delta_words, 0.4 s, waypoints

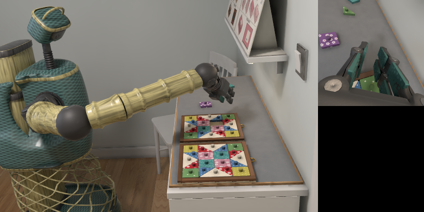R 228 536 1386, 42 63 65, 84 0 -55, 25. Base. Camera 629, -3 37 93, 100 9 0

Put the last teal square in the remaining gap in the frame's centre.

R right 29 down 1 away 148 tipnear 10 cw 12 tipleft 8 B500500500
